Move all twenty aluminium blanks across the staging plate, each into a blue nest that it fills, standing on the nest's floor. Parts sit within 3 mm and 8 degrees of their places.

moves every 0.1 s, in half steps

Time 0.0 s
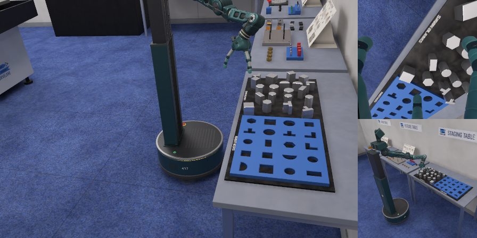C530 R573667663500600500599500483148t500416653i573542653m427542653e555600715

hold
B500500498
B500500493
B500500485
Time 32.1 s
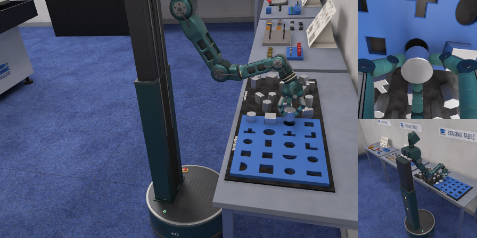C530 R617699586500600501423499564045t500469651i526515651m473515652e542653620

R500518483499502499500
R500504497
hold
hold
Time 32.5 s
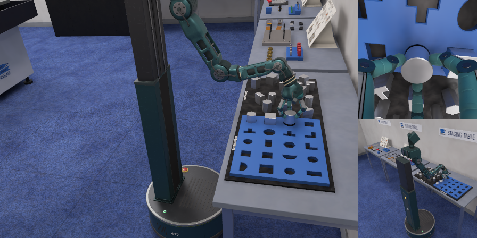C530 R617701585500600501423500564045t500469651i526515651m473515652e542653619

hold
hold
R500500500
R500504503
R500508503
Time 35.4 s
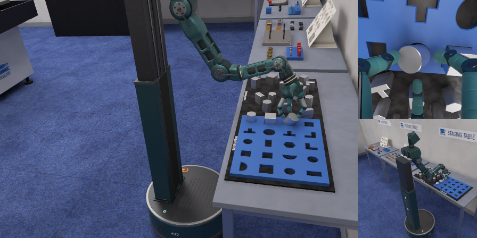C530 R617698586500600500424500565064t500459653i535520652m465520653e542653619

R500470500
R500474500
R500484500
hold
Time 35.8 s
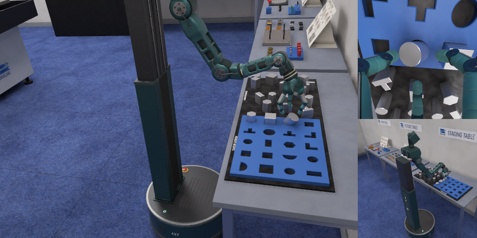C530 R617694586499600500424500564068t500457653i537521653m463521653e543652619

hold
R507502493510500510500
R515502487519500521500
R520504483523500528500
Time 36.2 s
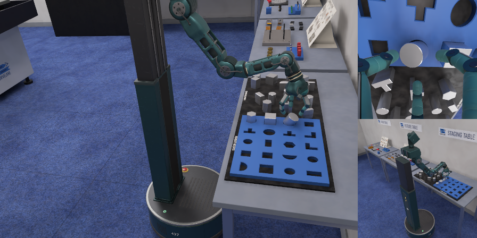C530 R618694584489599509424486564068t500457653i537521653m463521653e549648615

R520510483524498529500
R518512484523500525500
R514514489519500521500
R508518491514500517500
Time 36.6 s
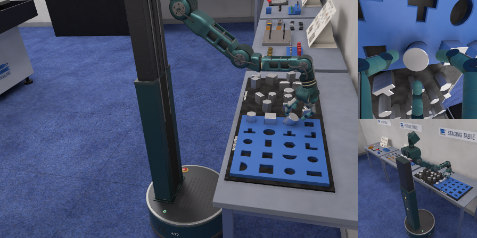C530 R622697582471593524429462559068t500457653i537521653m463521653e564632606

R503522497509500511500
R496528504506500506500
R490532510501500501500
R487530510
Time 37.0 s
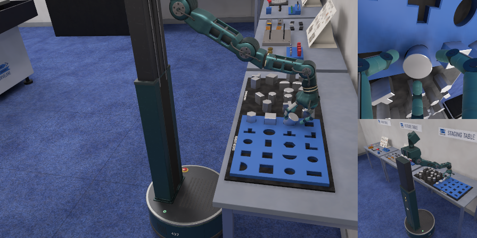C530 R620703583467590527431457558068t500457653i537521653m463521653e570624603

R489524509
R494512506
hold
R500502500
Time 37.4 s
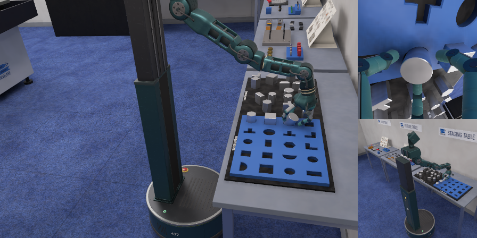C530 R619705584468591527430458558068t500458653i537521653m463521653e568627604

hold
Rt500501500i499500500m501499500
Rt500506500i494497500m506497500
Rt500512500i490494500m511494500
Rt500512500i489494500m511494500
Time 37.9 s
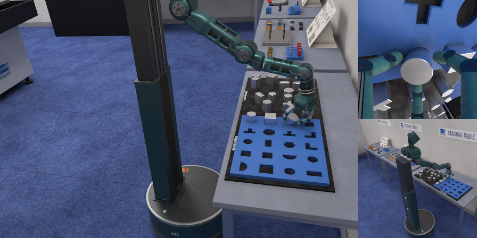C530 R619705584468591527430458558053t500466653i530518653m470517653e568627604

Rt500502499i498499499m503499499
Rt500506498i492495497m509495497
Rt500514495i483490493m519489492
R500500500t500520493i476486489m525486488
hold
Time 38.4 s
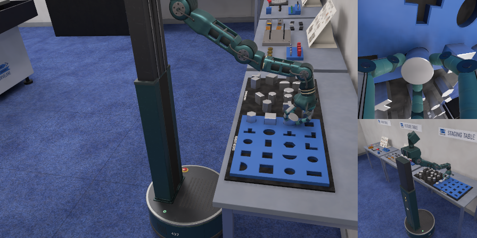C530 R619705584468591527430458558045t500469652i526515652m473515652e568627604

R501496499
R501492499
R503484497m522487489
R503478497
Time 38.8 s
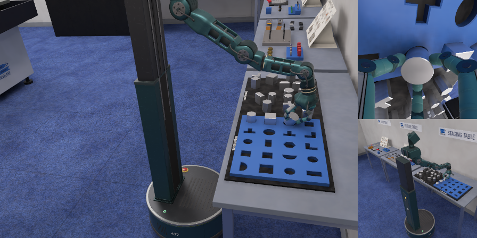C530 R620703583468591527430458558045t500469652i526515652m474515652e568627604

R503474497497500497500
R501472499494500494500
R497480503489500486500
R492490509481500479500
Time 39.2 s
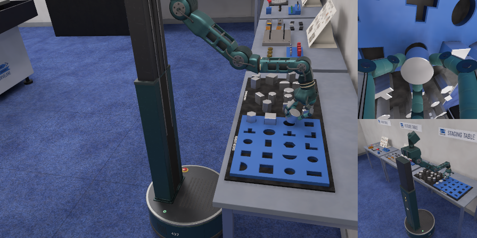C530 R620699583475595521428467561045t500469652i526515652m474515652e563634607

R485498513477500475500
R486500511476500471500
R487504510477500472500
R487506510479500476500
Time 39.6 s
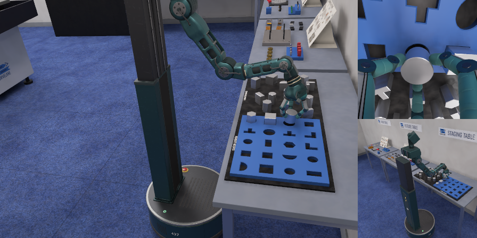C530 R617700585495600504424494564045t500469652i526515652m474515652e547650616

R492506509481500479500
R493506507486500483500
R496502504493500490500
R499500501497500497500
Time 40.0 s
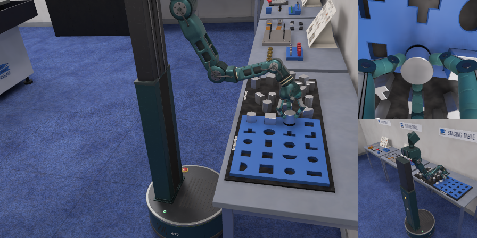C530 R616701586505600495424508564045t500469652i526515652m474515652e538655621

hold
hold
hold
R500498500499500501500i479486489
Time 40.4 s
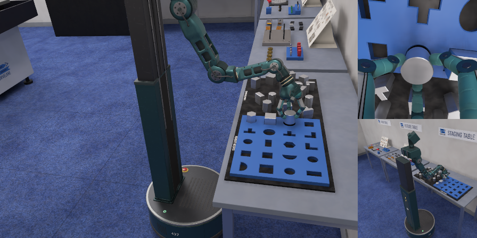C530 R617701586505600494424507564045t500469652i526515652m474515652e538655621

R501498501499500504500i479486489
R501502501499500504500i479486489
R500506500i479486489
R500508500i479486489
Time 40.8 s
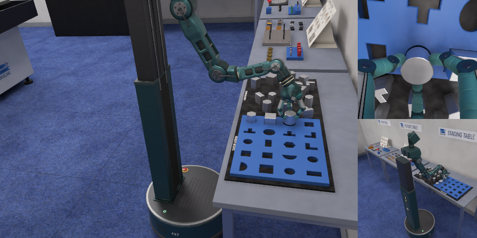C530 R617702586503600494424506564045t500469652i526515651m474515652e540655621

R500508500i479486489
R500508500i479486489
R500510500i479486489
R497510500i479486489
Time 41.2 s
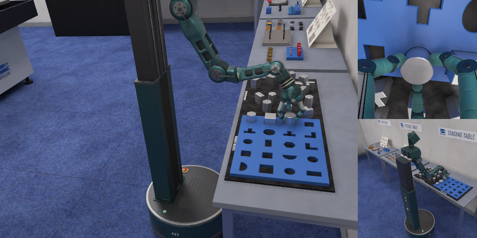C530 R617705586503600494424506564045t500469652i526515651m474515652e539655621

R497510500i479486489
R500510500i479486489
R500510500i479486489m522486489
R500508500i479486489
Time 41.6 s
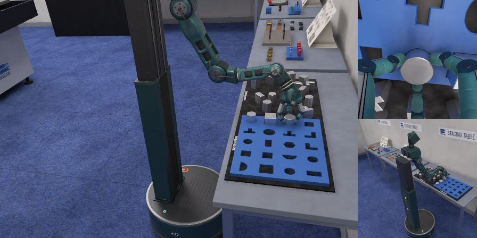C530 R617707586503600494424506564045t500470652i526515651m473515652e539655621

R499506501i479486490
Ri479486490
Ri479486490m522486490
Ri479486490m522486490
Rt500516494i482488492m519488492
Rt500507498i492495497m508495497
R500502500t500499500i500500501m499500500
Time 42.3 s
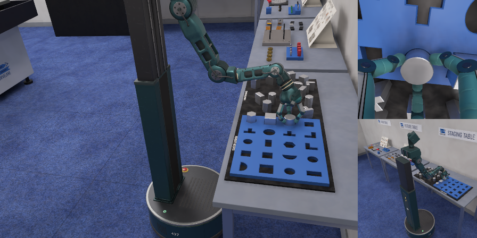C530 R617707586503600493424507564046t500469652i527515651m473516652e539655621

R500486500507500504500t500499500i501500500
R500464500513500507500t500498500i501501500m499501500
R497442509510498504500t500498500i501501500m499501500
R493434524504496501500t500497500i503501500m497502500
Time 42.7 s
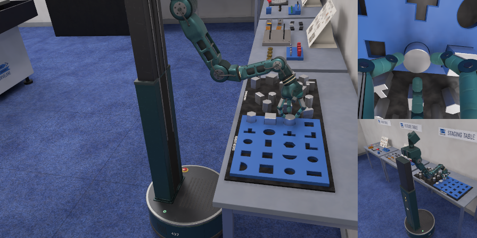C530 R616698587500600500423500564050t500466652i528516652m471516652e541654620

R485454555501492501500t500497500
R477482584501486501500t500497500i503502500m497502500
R473500608501480501500
R474502623500476500500
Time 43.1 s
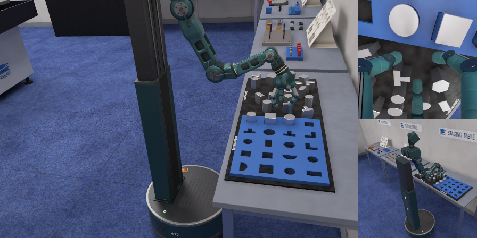C530 R612694606500600500416500554057t500463652i531518652m468518652e536657626

R479500630500474500500
R484500633501472501500
R494500623501474501500i501500500
R504502607501476501500
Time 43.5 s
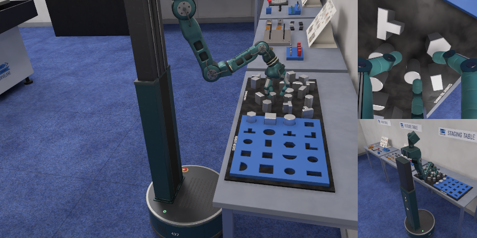C530 R609694633500600499407500537058t500463652i532518652m468519652e531659635

R507506579501482501500
R508510549503490500500
R505508524503496500500
hold
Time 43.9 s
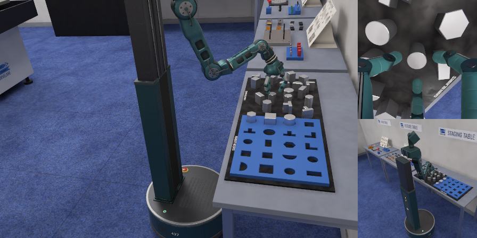C530 R610696643500600500405500530058t500463652i532519652m468519652e531659638

R500500500
hold
Rt500501500i499500500m501499500
R501508499t500502500i498499500m502499500
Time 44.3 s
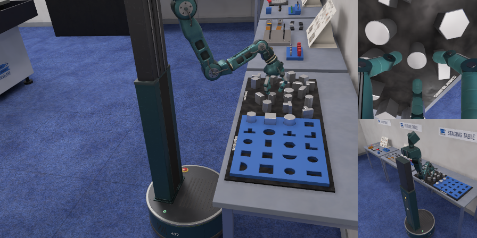C530 R610696643500600500405500530057t500463652i532519652m468518652e531659638

R501518499t500508498i491495497m509495497
R500528500t500502500i498499500m502499500
R500534500t500506499i493496499m507496499
R500530500t500498501i503501502m497502502
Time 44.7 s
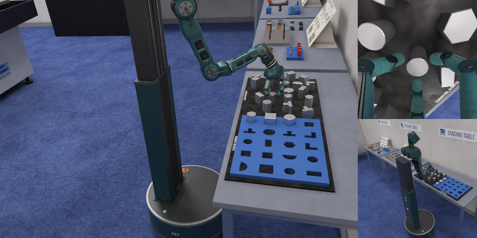C530 R610702643499600500405499530045t500469652i526515651m474515651e530659638

R499520499
R499510499
R500504500
hold
hold
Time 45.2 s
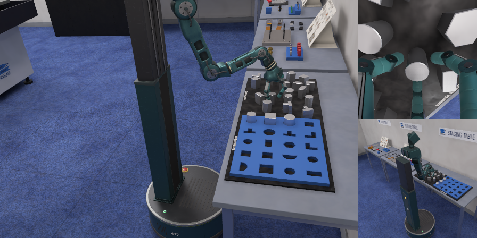C530 R610704643500600500405500530052t500466652i529517653m470517653e530659637

Rt500501500i498499500m502499500
Rt500507500i494496500m507496500
Rt500511500i489494500m511494500
Rt500511500i490494500m510494500
Rt500503499i495497498m505497498
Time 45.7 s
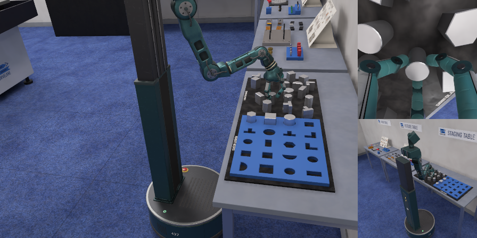C530 R610704643500600500405500530034t500475653i522512653m477513654e530659637

Rt500506497i491495495m511494494
R500498500t500510495i486492493m515491492
R500482500
R500458500t500511496i487492494
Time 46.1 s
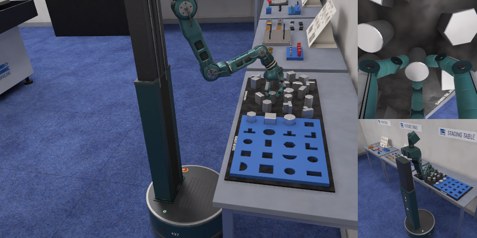C530 R610702643500600500405500530033t500475652i521512652m478512652e530659637

R496434490499502499500t500511495i486492493m515491492
R490422476499508499500t500512495i485491493m517490492
R475434451500520500500t500514494i483490491m519489490
R461454425501530501500
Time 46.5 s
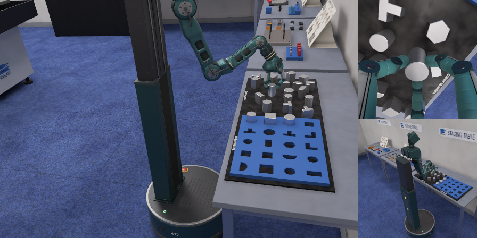C530 R606688635501600500408501540032t500475652i520512652m479512652e531659637

R448478404500540503500
R439492390499548501500
R434498385499554501500
R429500386499558501500
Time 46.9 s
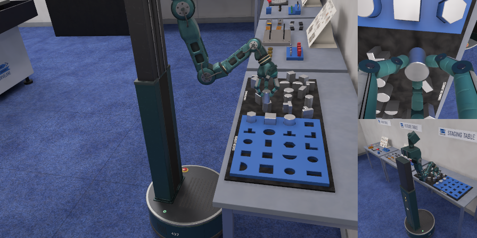C530 R593686612500600500429500570032t500475652i520512652m479512652e525661631

R429500386499560501500
R431500388499562501500
R432500386499564501500
R434500385499568501500
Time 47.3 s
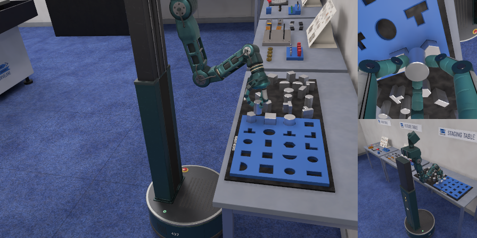C530 R578686588500600501468499595032t500475652i520512652m479512652e520662627

R438502383499568501500
R441506383499566501500
R445526390499560501500
R452552403499552501500
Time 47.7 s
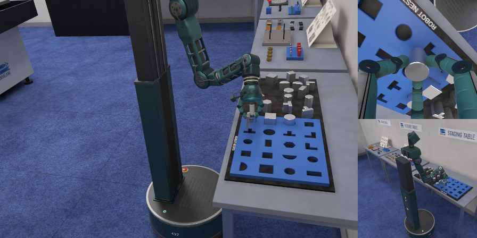C530 R566690564500600502514498599032t500475652i520512652m479512652e522660619

R467558428497538500500i483490491m518488490
R480546455496524501500m518488490
R491526477496512501500m518488490
Rm518488490
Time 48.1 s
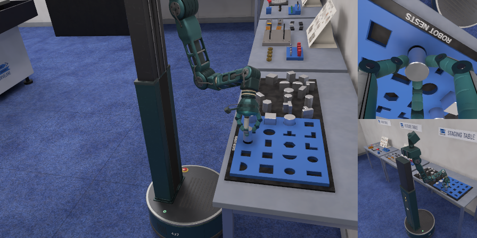C530 R562698555500600500530500596032t500475652i520512652m479512652e522660616

Rm518488490
R500500500500500500500m518488490
Rm518488490
Ri483489491m518488490
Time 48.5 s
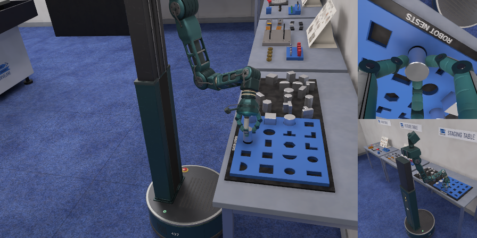C530 R562699555500600500530500595032t500475652i520512652m479512652e522660616

R500502500i483489491m518488490
R501506501i483489491m518487490
R501508501i483489491m518487491
R500508500i483489491m518487491
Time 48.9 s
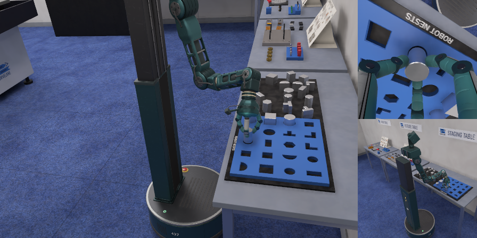C530 R563700555500600500530500595032t500475652i520512652m479512652e522660616

R500510500i483489491m518487490
R500512500i483489491m518487490
R499510501i483489491m518487490
R499510501i483489491m518487490
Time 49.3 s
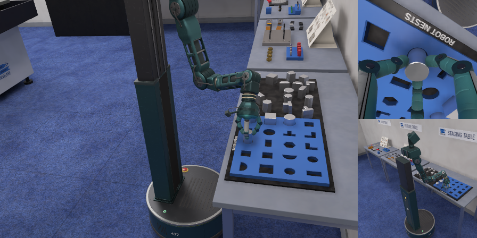C530 R562702555500600500530500595032t500475652i520512652m479512652e521660616

R500510500i483489491m518487490
R500510500i483489491m518487490
R500510500i483489491m518487490
R500506500i484489491m518487490
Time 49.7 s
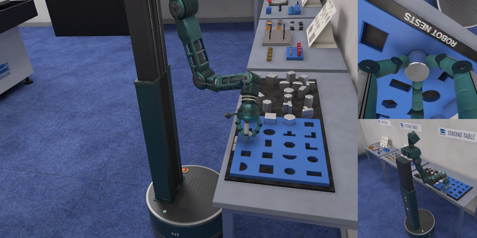C530 R563704555500600500530500595032t500476651i520512652m479512652e521660617

Rt500514494i483489491m517487490
R500504500i484489491m517487490
Ri484489491m517487490
Rt500512495i486491493m515489492
Rt500505498i494496497m506495497
R500500500t500499500i500500501m500500501
R500484500t500499500i501500500m499500500
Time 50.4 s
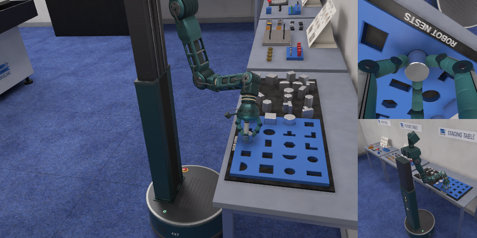C530 R562704555500600500530500595035t500474652i521512652m477513653e521660617

R500462500t500498500i501501500m499501500
R511450497500508500500t500498500i502501499m499501499
R527452498500516500500t500496500i504502500m496502500
R559468499500534497500t500492500i508505500m493504500
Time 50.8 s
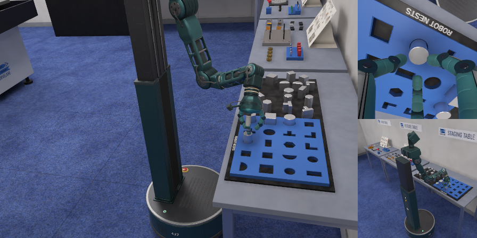C530 R566695555501600499538500592041t500471652i524514652m475514652e525659614

R593488502499552493500m493504500
R615496509496558487500m495503500
R622494518493556482500
R622490524493552473500t500499501i501501501
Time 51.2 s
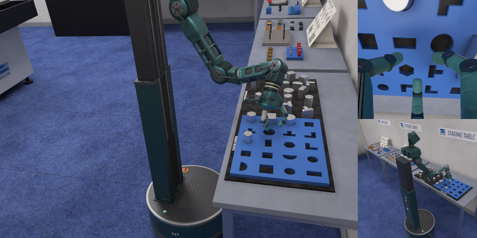C530 R591693557510599494572497569054t500465652i530517652m469518652e542651608

R622488524494546466500
R619490533497544463500
R616490544501544465500
R610492560507542467500
